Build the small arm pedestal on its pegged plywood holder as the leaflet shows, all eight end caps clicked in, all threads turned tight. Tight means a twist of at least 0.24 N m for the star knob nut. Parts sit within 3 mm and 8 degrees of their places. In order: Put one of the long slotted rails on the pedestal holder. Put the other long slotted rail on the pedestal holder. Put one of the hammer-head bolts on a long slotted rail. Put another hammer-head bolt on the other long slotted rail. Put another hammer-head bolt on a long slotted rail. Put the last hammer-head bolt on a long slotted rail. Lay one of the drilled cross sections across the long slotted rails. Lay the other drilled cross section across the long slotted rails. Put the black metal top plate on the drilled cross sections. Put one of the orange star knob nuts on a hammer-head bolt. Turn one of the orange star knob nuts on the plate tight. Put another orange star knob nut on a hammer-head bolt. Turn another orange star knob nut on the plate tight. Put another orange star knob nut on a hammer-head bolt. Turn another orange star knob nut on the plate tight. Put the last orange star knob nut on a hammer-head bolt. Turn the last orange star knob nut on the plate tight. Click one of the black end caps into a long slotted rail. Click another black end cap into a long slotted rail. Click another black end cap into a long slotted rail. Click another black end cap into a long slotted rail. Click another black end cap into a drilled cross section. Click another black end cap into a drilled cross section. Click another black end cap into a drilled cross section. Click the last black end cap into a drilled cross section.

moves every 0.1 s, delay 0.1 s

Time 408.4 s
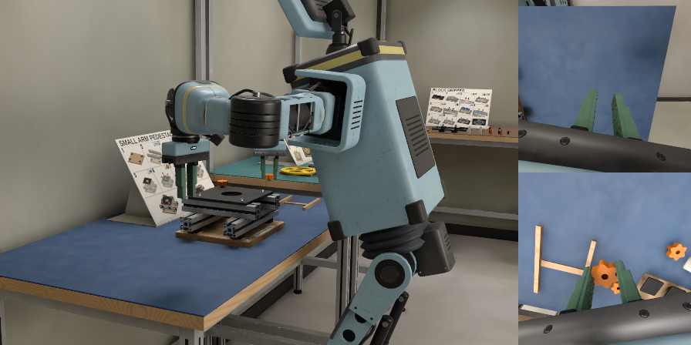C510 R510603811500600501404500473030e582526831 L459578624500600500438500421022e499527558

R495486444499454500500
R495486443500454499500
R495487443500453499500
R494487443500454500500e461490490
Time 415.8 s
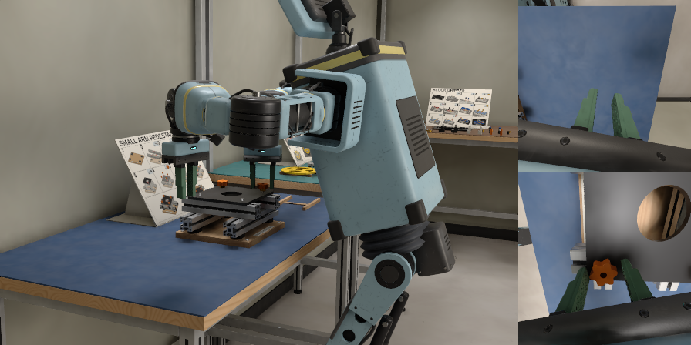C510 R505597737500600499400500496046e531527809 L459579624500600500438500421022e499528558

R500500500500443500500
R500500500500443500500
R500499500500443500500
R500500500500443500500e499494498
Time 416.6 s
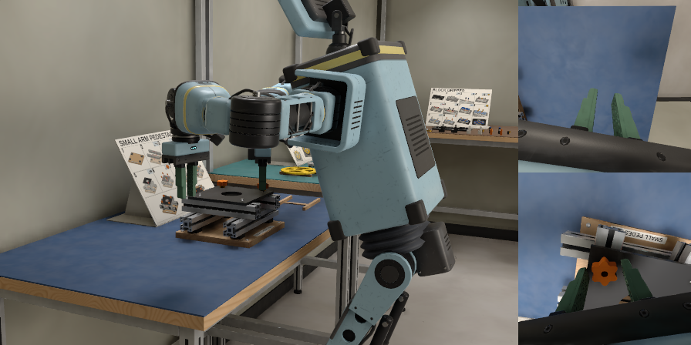C510 R505597737500600499532499405046e531524809 L459579624500600500438500421022e499528558

R500500500501447500460
R500500500500468500460
R500500500500489500460
hold
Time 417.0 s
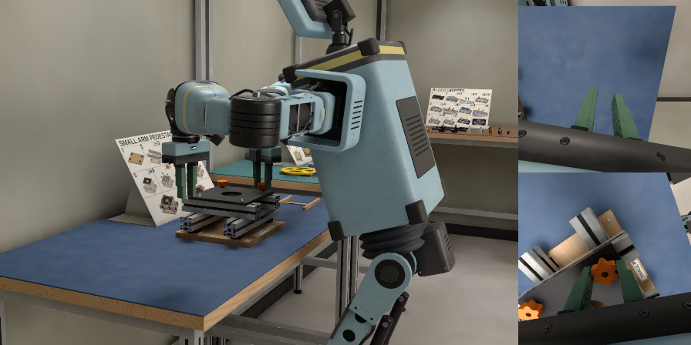C510 R505597737500600499574499433030e530522808 L459579624500600500438500421022e499528558

R499500501500504500500
R499500501500524500500
R500500501500546500500
R500500500500556500500e500502500
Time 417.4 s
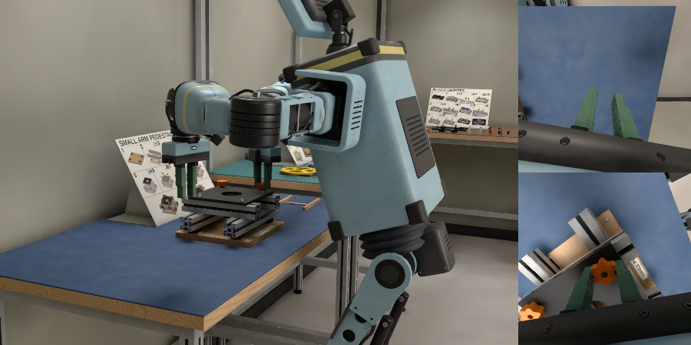C510 R505597737501600499546499411030e531523808 L459579624500600500438500421022e499528558

R500500500500557500500
R500500500500557500500
R500500500500558501500
R499500500500557501500e501502500
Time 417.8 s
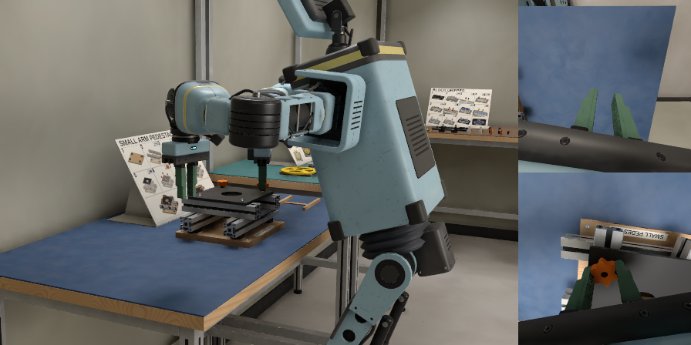C510 R505597737501600499471499404030e531525809 L459579624500600500438500421022e499528558

R499500500500557500500
R499500500500557500500
R499500500500557501500
R499500500500557501500e500502500
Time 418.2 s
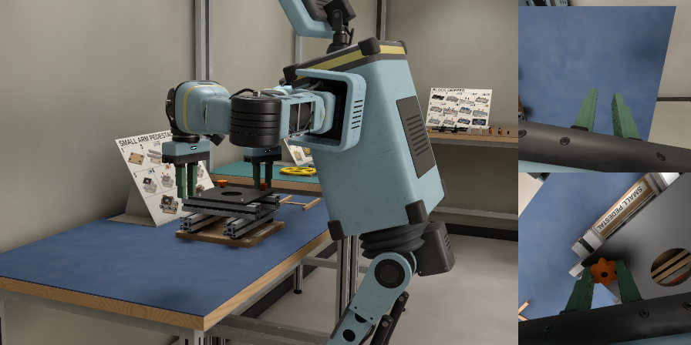C510 R505597737501600499408501460030e531527809 L459579624500600500438500421022e499527558

R499500500500557501500
R499500500501557501500
R499500500501557501500
R499500500501557501500e500504500
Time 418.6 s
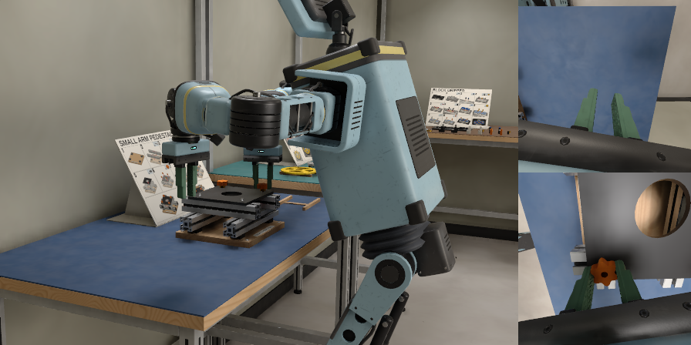C510 R505597737501600499410501544030e531529809 L459578624500600500438500421022e499528558

R499500500500558501500
R499500501500557501500
R499500501501557501500e501504500
R498500501501557501500
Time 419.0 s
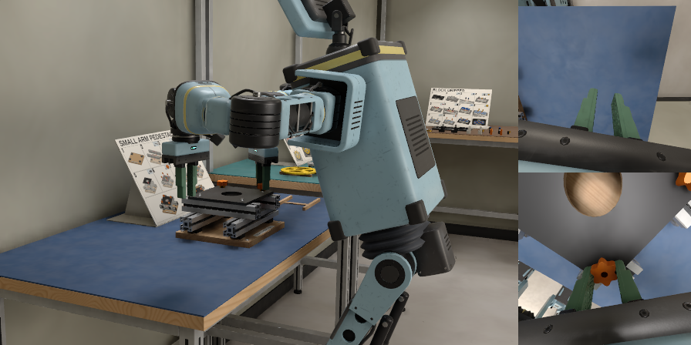C510 R505597737501600498476502597030e532531810 L459578624500600500438500421022e499528558

R499501500501558501500
R499500501501558501500e500504500
R499500501501557501500
R499500501501557500500
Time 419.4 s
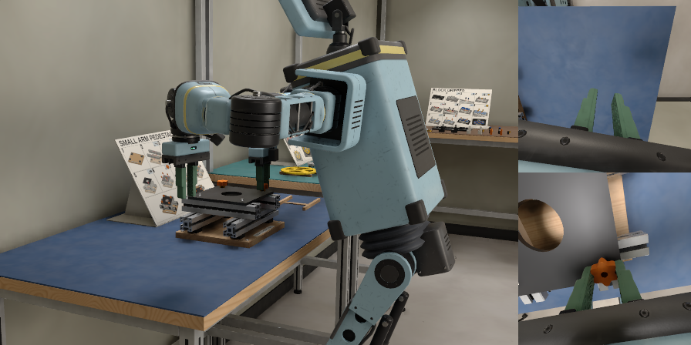C510 R505597737501600499560501580030e532534810 L459579624500600500438500421022e499527558

R499501501501553500500e500505500
R499500501501533501500
R499500501501511501500
hold
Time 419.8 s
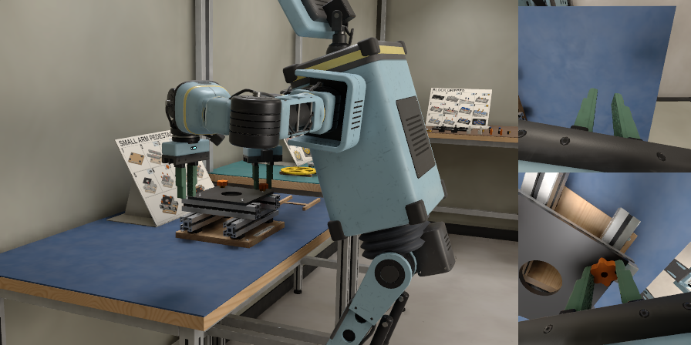C510 R505597737501600499595500531030e532535809 L459579624500600500438500421022e499528558

R499500501500500500500
hold
hold
R500500501501500501516
